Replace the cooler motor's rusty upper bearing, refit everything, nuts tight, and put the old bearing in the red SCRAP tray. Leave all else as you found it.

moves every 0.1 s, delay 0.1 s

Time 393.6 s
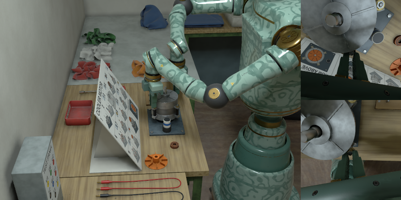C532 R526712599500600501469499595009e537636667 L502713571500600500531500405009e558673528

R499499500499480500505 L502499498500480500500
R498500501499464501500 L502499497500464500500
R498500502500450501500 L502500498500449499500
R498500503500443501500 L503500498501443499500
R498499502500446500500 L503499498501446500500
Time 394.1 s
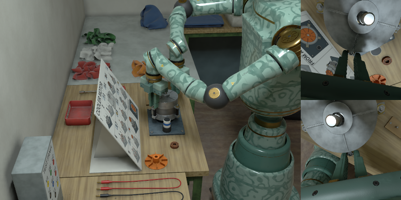C532 R525712599500600500419500558014e537640669 L502713570500600500582500442014e557672526

R499499501500466500500 L502499499500466500500
Le501502502
hold
R501500500500500500500 L501500500500500500500
hold
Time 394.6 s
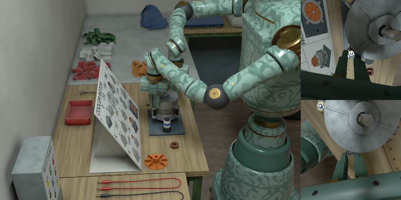C532 R525712600500600500402500521014e538643670 L503713570500600500598500480014e557672525

hold
R501499500500509500493 L500499501500509500493
R501499500500520500500 L499499501500520500500
R501500499500536501500 L499499501500536500500
R502500499500551500500 L499499502499551500500
R502500498500557500497 L499499502499557501497
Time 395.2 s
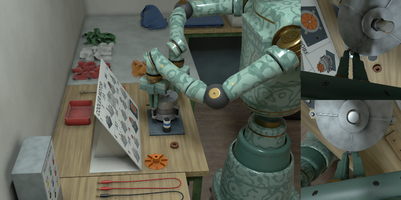C532 R526712600500600500413500549009e538641670 L502713570500600500587500451009e557672525

R502500498501554500500 L499499502500554501500e502504506
R501500498501535500500 L500499501500534500500
L501499500500513500500
hold
hold
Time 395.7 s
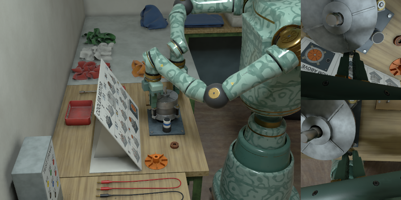C532 R526712599500600500469500595009e537636667 L502713571500600500531500405009e558673528

R500500500499492500505 L502499499500491500505
R499500501499481500500 L502499498500480500500
R499499502500464500500 L502499497500464499500
R498499502500449501500 L502500498501449499500
R498500502500442501500 L503500498501443500500
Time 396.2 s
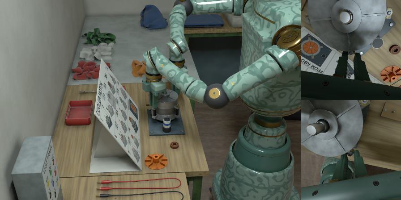C532 R526712599500600500442500581014e537638668 L502713570500600500559500419014e557673527

R498499502500446501500 L503499499501446500500
R499499501500467500500 L502499499500466499500e500500498
R500500500500488500500 L501499500500488499500
hold
hold
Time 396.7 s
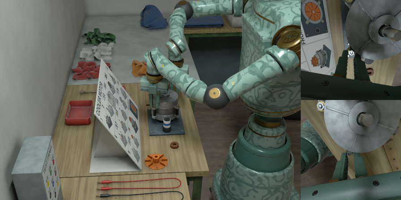C532 R525712600500600500402500520014e538643670 L503713570500600500598500480014e557672525

R502499500500509500493 L501499500500509501493
R502500500500520500500 L500500501500520501500
R501500500500537500500 L499500501499536500500
R502500499500551500500 L499500502499551500500
R502500498501557500497 L499500502499558500497e501504507
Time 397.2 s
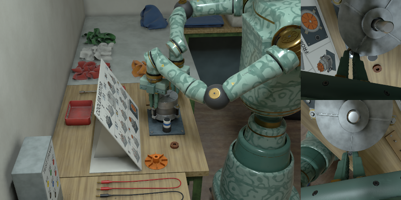C532 R526712600500600500413500550009e538641670 L502713570500600500587500452009e557672525

R502500498501555499500 L500500503499555500500
R501500499500534500500 L501500502500535500500
R501500500500511500500
R500500500500502500500
hold
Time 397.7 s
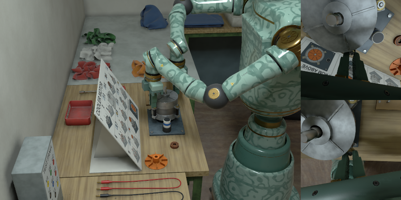C532 R526712599500600500469500595009e537636668 L501713571500600500532500405009e557673528

R500500500500498500505 L502500499500499500505
R500500501500491500500 L502500499500492499500
R500500501500481500500 L501500499500482499500
R500499501500464501500 L502499499500465500500
R499499502499449501500 L503499498501449500500
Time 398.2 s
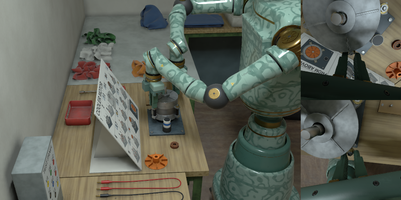C532 R526713599500600500456500590014e537637668 L502713571500600500545500410014e557673527

R498499502499444501500 L503499498501443500500e501499496
R497500502500447501500e503515504 L503500498501446499500
R498500501500467500500 L502500499501467499500
R500500500500488500500 L501500499500488500500
hold
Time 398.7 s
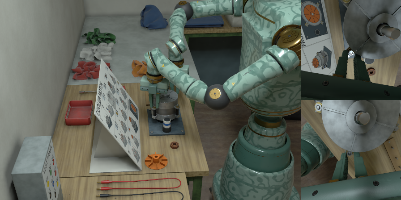C532 R525712600500600500403500523014e538643670 L503713570500600501598500478014e558672525

hold
R501499500500509500493 L500499501500509500493
R502499499500520500500 L499499501500520500500
R501499499501536500500 L498499501499537500500
R502499498501551500500 L499499502499551500500
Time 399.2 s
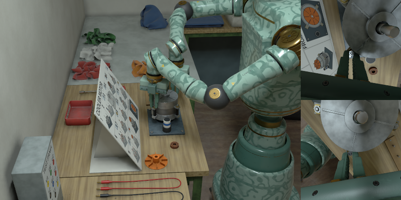C532 R525712600500600500406500534009e538643670 L503713570500600500594500466009e558672525

R502499498500557500497 L499499503499557500500e500504507
R502499497500555500500 L499499503499555500497
R501499498500534500500 L500499502500534500500
R500499499500512500500
L501499500500502500500
